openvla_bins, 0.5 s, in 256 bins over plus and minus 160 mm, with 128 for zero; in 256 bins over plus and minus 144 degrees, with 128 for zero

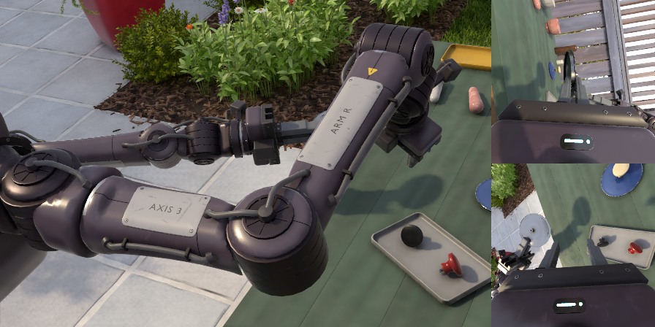R 239 -26 1134, 15 36 92, 68 64 -36, 52. L 128 -60 1300, 99 -11 -11, -16 -65 -74, 8. Camera 1662, -13 -81 -57

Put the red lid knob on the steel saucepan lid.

141 145 116 124 132 136 120 128 128 128 128 128 128 0
